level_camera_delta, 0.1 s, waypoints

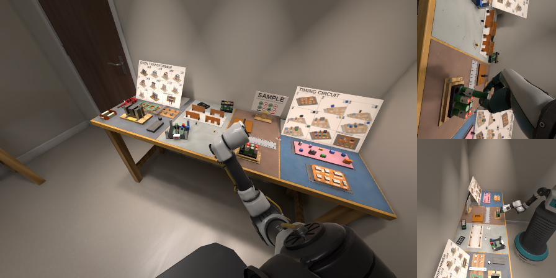R 184 443 499, 67 67 30, -41 0 91, 5, tips 17 32 125, 16 61 126, 7 45 63, -11 43 56, -22 42 51. Base. Head -30 38. Camera 567, 3 67 74, 100 -4 0

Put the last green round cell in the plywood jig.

R506528502500500500495t501509498i501490497m500500500r500500500l501498501 B501500500 E505499
